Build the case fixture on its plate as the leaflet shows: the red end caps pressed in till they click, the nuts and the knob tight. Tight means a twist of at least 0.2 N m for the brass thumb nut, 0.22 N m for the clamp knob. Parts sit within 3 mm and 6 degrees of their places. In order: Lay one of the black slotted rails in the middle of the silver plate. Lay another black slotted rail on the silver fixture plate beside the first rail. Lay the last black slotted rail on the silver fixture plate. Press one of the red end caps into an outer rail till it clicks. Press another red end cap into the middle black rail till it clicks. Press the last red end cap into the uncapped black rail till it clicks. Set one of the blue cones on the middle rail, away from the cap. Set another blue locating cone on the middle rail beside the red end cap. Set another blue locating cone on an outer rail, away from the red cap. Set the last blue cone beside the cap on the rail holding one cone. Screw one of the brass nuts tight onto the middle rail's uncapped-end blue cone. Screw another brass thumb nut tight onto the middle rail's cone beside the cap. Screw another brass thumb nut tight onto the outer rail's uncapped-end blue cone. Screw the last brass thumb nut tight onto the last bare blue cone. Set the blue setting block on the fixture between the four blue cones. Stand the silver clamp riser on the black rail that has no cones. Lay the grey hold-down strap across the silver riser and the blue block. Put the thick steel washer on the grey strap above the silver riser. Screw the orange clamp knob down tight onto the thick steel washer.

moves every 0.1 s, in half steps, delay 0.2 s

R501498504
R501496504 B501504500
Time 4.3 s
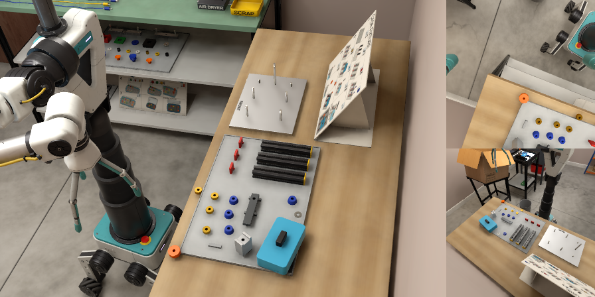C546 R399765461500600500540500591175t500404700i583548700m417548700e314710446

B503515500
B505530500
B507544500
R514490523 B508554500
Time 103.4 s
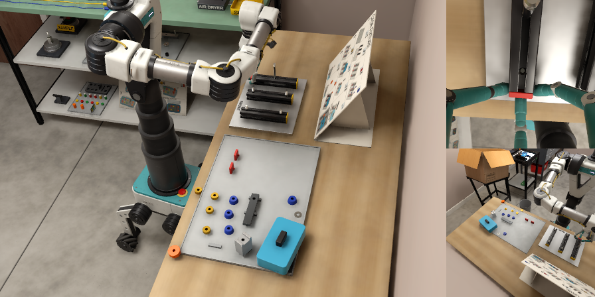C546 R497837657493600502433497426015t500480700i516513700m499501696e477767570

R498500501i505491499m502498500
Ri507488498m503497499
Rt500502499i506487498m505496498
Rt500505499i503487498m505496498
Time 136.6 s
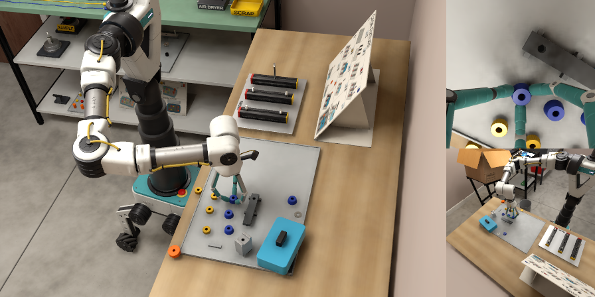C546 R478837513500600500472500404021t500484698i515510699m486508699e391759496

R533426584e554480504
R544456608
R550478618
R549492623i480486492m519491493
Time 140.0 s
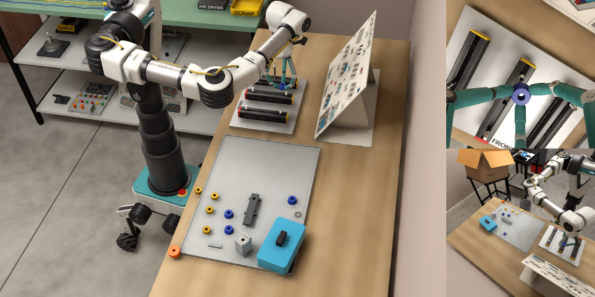C546 R525820623500600500473500404021t500483699i515509699m486507699e473756552

R501500504
R504504505
R508506506
R508508506
R508506506
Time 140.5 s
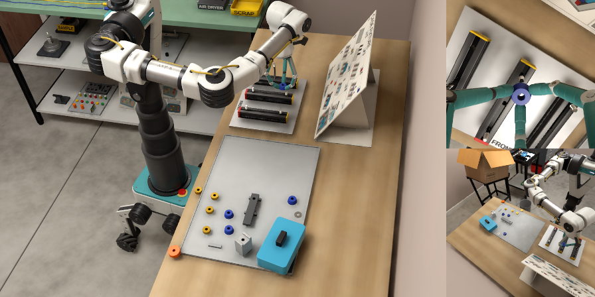C546 R526821624500600500473500404021t500483698i515509699m486507699e473756552

R508506504
R508506504
R508508504501500502500
R506510504
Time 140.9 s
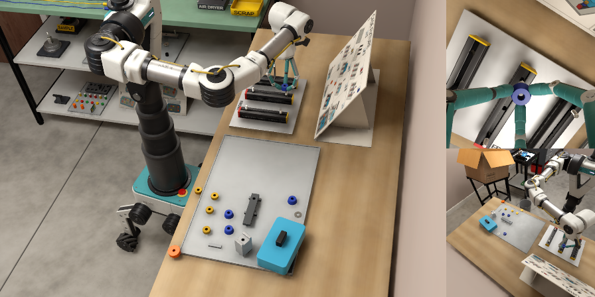C546 R527822624500600500473500404021t500483698i515509699m486507699e473757554

R501510504
R499512503
R499512503
R499512503
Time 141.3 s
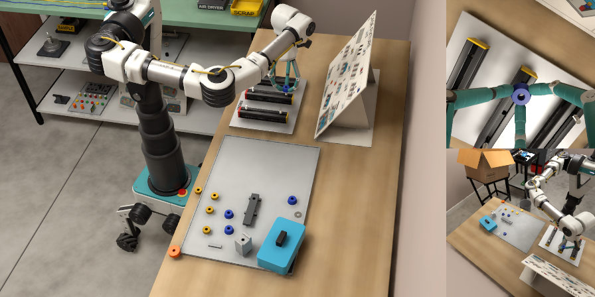C546 R528824624499600500473500404021t500483698i515509699m486507699e474758555

R499512503t501515496i480486491m517492494
R499512503
R499512503
R499512503
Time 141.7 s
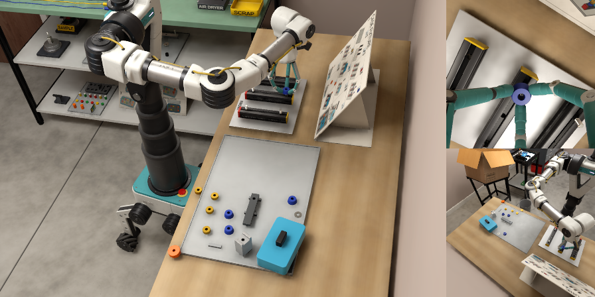C546 R528827624499600500473500404021t500483699i516509699m487508699e474759555

R499512503
R499512503
R499512503
R499512503
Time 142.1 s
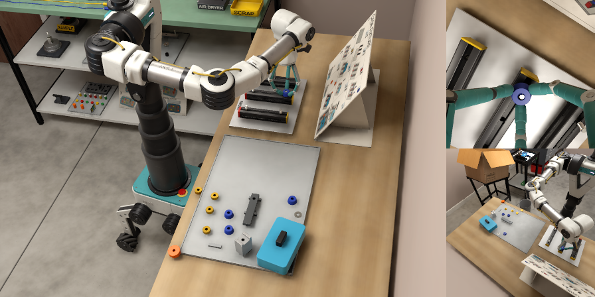C546 R528829624499600500473500404021t500483699i516509699m487508699e473761555

R499512503
R499498503
hold
hold
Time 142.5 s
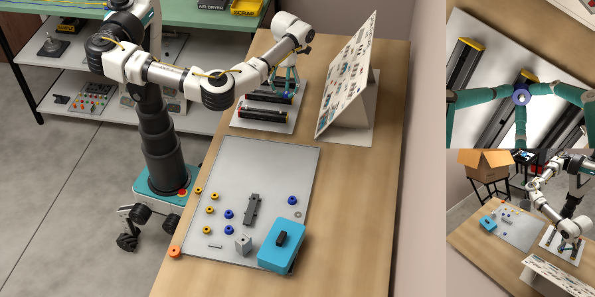C546 R528831624499600500473500404021t500484699i516509699m487508699e473762555

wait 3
Rt501514495m515491494
Rt501507498i490493497m507496498
Rt500499500i500500501m500501500
Ri501500500m499501500
Rt500498500i501501500m499501500
Rt500498500i501501499m499501500
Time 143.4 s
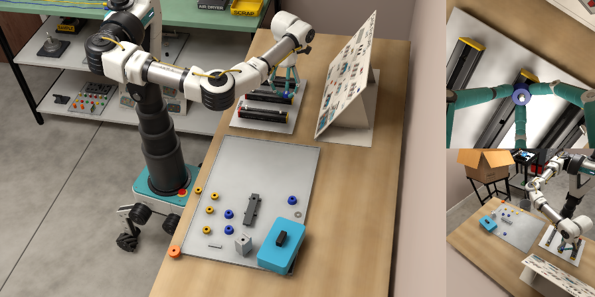C546 R528831624499600500473500404023t500482699i517510700m486509699e473761555

Rt500497500i503501500m497501500
Rt500492500i508504500m492504500
Ri506503500m492504500
Ri503502500
hold
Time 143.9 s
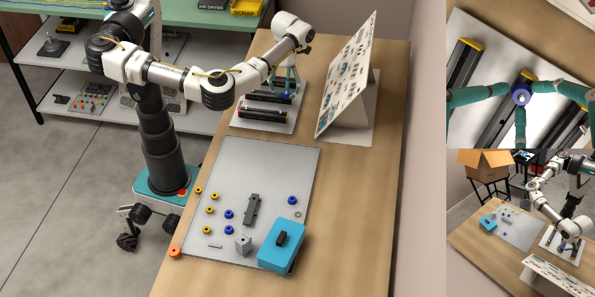C546 R528831624499600500473500404036t500476699i523513699m480512699e473761555

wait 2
R499488503t500499500
R499470503
R498452488
R496442465
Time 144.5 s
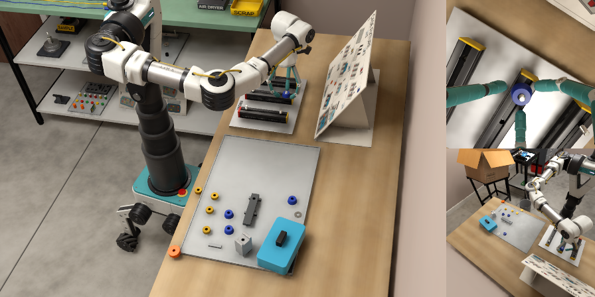C546 R528831624499600500473500404042t500473699i524514699m476514699e473761555

R495452432
R495470402
R495488383
R492496376
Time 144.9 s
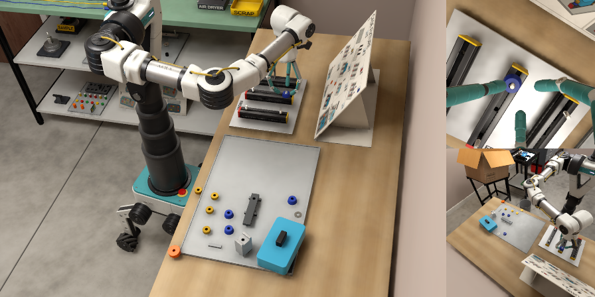C546 R528822619499600500473500404043t500472699i524514699m476514699e472757550

R492498376498502501500
R492498376
R495498377
R494498375
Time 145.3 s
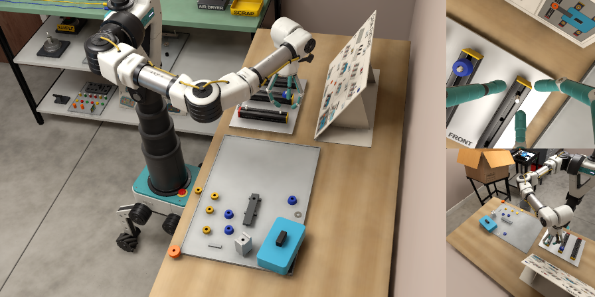C546 R527821597499600501473500404043t500472699i524514699m476514699e463756536

R493498376
R493498376
R493498377499500498500
R493498377
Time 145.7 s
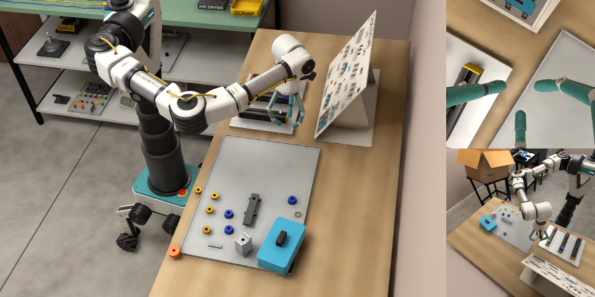C546 R526821575499600500472500404043t500472699i524514699m476514699e454755524

R493498376
R492498376
R494496375
R494496375
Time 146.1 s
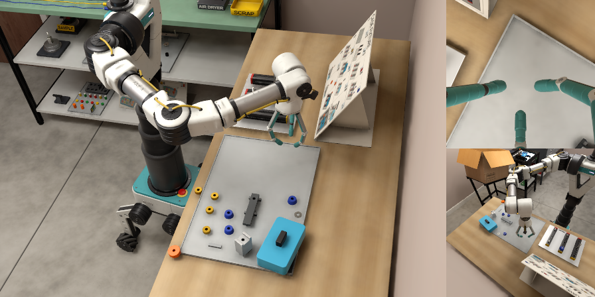C546 R525821552500600500472500404043t500472699i524514699m476514699e444755516

R493496376
R493500377
R493514388
R494538405
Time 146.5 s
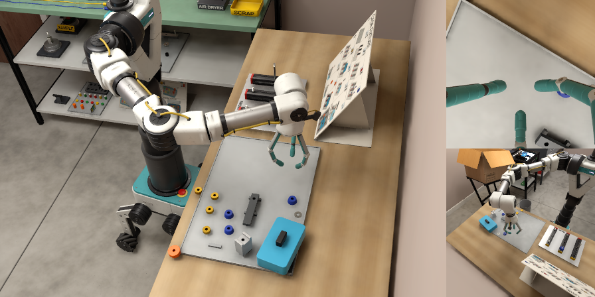C546 R525821529500600501472500404043t500472699i524514699m476514699e437754511

R497552436
R498552465
R498536488
hold
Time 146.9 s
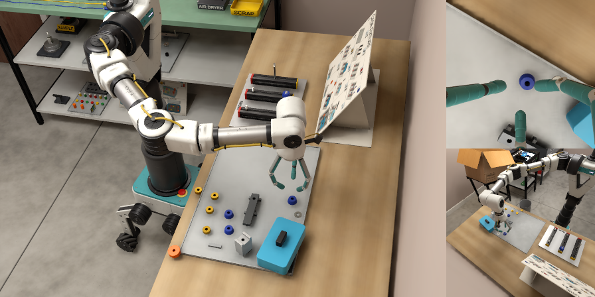C546 R524826511500600501472501404043t500472699i524514699m476514699e434756509

hold
R499498504
hold
hold
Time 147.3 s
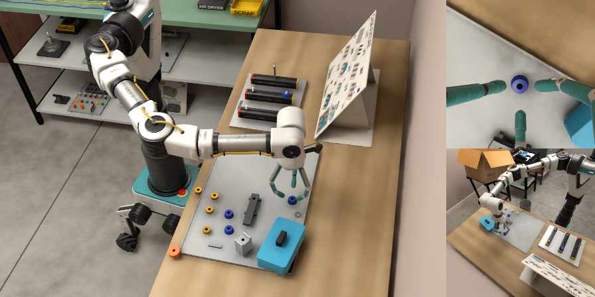C546 R524831509500600500472500404043t500472699i524514699m476514699e434758509

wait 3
R499496504
hold
hold
R499496503
hold
R499500503
R499512503
R499526504
R499534504
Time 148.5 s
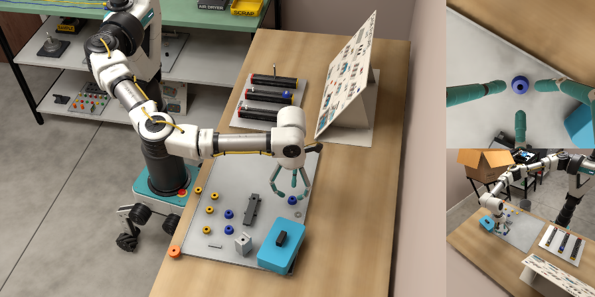C546 R524831510500600500472500404043t500472699i524514699m476514699e434758510

R499534504
R499528503
R499522503
hold
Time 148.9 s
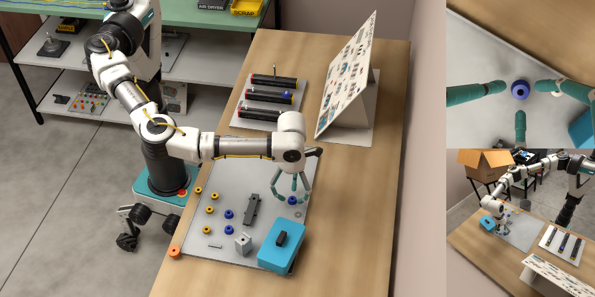C546 R524837510500600500472500404043t500472699i524514699m476514699e434760510

hold
hold
hold
Rt500505500i495498500m505497500
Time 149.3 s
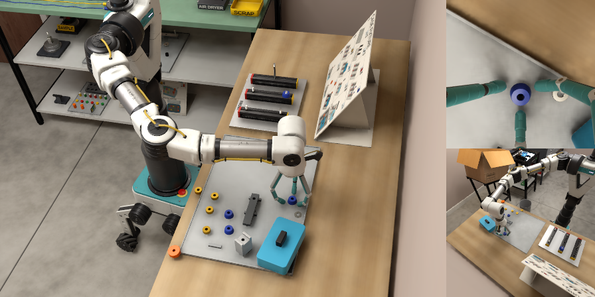C546 R524840510500600500472500404043t500472699i524514699m476514699e435762510

Rt500511500i491495500m510494500
Rt500511500i490495500m510494500
Rt500501500i499499500m501499500
Rt500504499i493496498m507496498
Rt500511496i486491494m514492494
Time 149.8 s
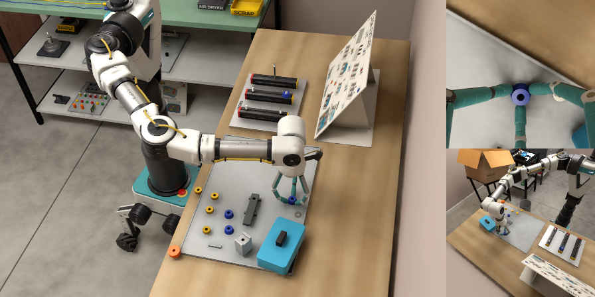C546 R524840510500600500472500404024t500482699i516510699m485509700e435762510

Rt500517495i479488492m521488492
hold
hold
R499494503
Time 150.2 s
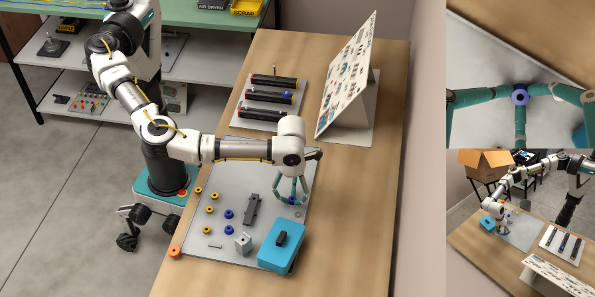C546 R524840510500600500472500404020t500483698i514509698m486508699e435762510

R497478503
R498456505
R495424517
R493404534
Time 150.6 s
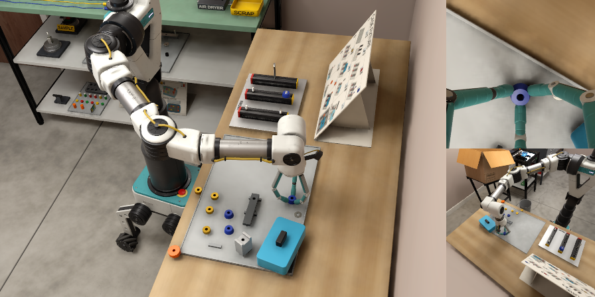C546 R524838510500600500472500404020t500483698i514509698m486508699e434761510

R485408565
R478428595
R473458617
R472480631
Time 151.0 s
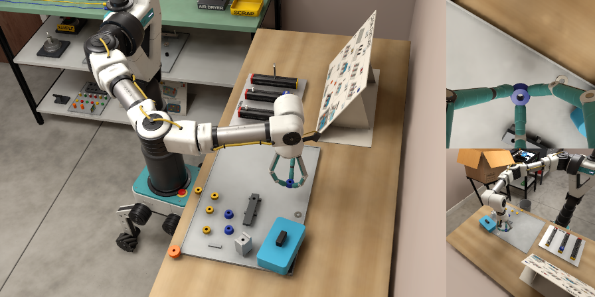C546 R522823517500600500472500404020t500483698i514509698m486508699e433755509

R469494636
R469498636
R468498634
R468498634
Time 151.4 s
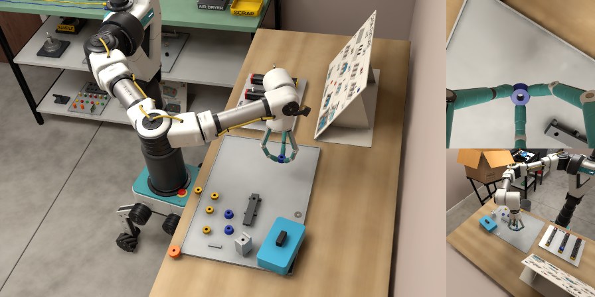C546 R517820539500600499472500404020t500483698i514509698m486508699e433755509

R469498636
R469498636
R469498636
R468498634
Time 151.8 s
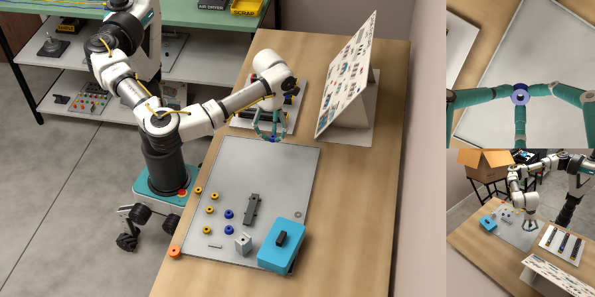C546 R512820562500600499472500404020t500483698i514509698m486508699e438756512

R468498634
R468498634
R469498636m520490492e560502555
R469498636
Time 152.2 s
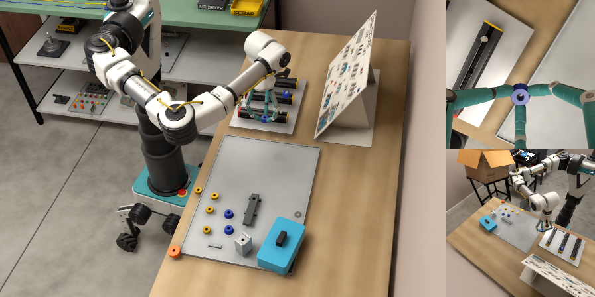C546 R507820586500600499472500404020t500483698i514509698m486508699e447757519

R469498636
R470498633
R471498629
R472498620
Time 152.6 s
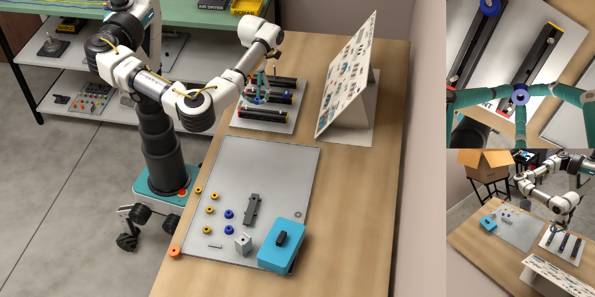C546 R501820609500600500472500404020t500483698i514509698m486508698e459758530

R477498597
R484498569
R490498537
hold
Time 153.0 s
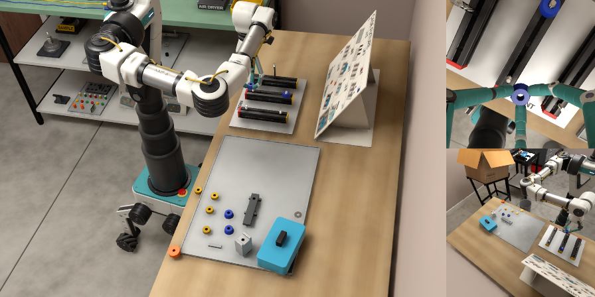C546 R497820629500600499472499404020t500483698i514509698m486508698e469758545

hold
hold
hold
hold
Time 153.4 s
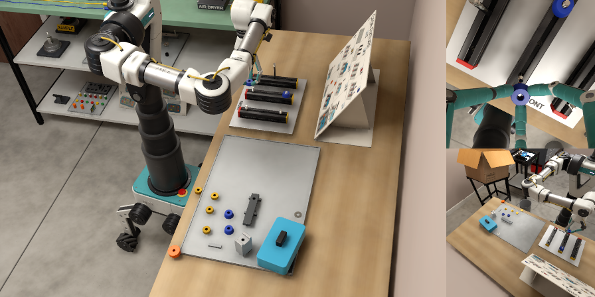C546 R496820632500600500472500404020t500483698i514509698m486508698e471758548

R501502504
R506506504
R508508506
R508508506
R508508506
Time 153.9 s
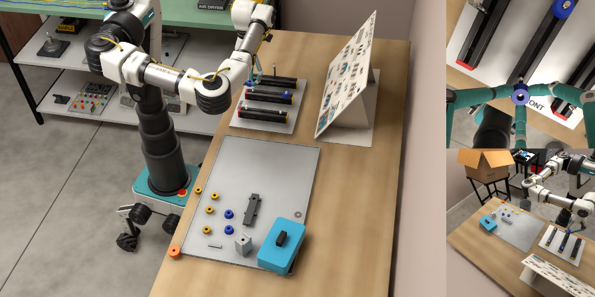C546 R497821632500600500472500404020t500483698i514509698m486508698e471759548

R508508504
R508508504
R506508504498500501500
R504510505
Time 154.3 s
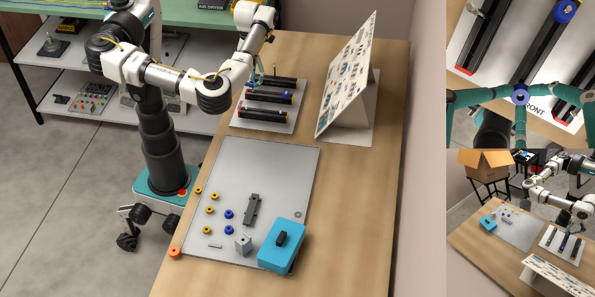C546 R498822632500600500472500404020t500483698i514509698m486508698e471759549

R501510504
R499512503
R499512503
R499512503
